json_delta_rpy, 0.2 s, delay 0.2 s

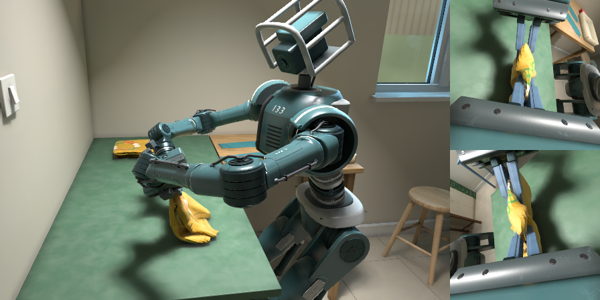R 414 2 116, -24 73 -64, 92 -5 -40, 8. L 416 60 130, -35 -67 -66, -92 13 36, 7. Base. Camera 436 1079 616, -15 -93 -33, -99 15 3

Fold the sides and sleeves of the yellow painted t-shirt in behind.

{"right": {"position": {"x": 8.1, "y": -1.6, "z": -7.5}, "rotation": {"roll": 0.0, "pitch": 1.4, "yaw": 0.4}, "grip": 0.06}, "left": {"position": {"x": 9.0, "y": -1.4, "z": -7.4}, "rotation": {"roll": 0.0, "pitch": 1.4, "yaw": -0.4}, "grip": 0.05}}
